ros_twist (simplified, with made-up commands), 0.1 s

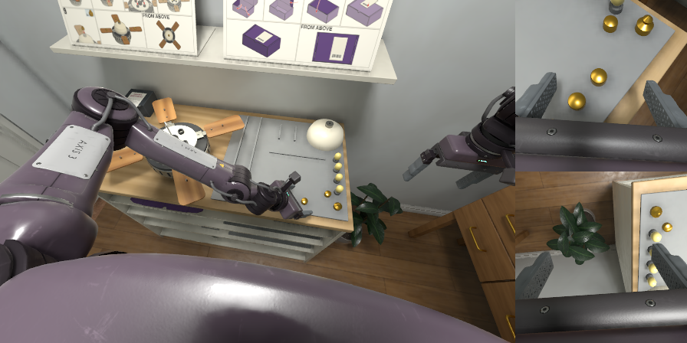R 434 -359 1091, 0 0 -100, 0 100 0, 110. L 427 -76 885, 42 -58 -70, -81 -59 0, 97. Base. Head 10 57. Camera 125 11 1496, 53 10 -84, 18 -98 0

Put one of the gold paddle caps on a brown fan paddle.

right_twist: {linear: {x: 0.000, y: 0.000, z: 0.000}, angular: {x: 0.00, y: 0.00, z: 0.00}}
right_gripper: {position: 0.110}
left_twist: {linear: {x: -0.002, y: -0.005, z: 0.001}, angular: {x: 0.00, y: 0.00, z: 0.00}}
left_gripper: {position: 0.097}
cmd_vel: {linear: {x: 0.000, y: 0.000}, angular: {z: 0.00}}
head: {pan: 0.00, tilt: 0.00}
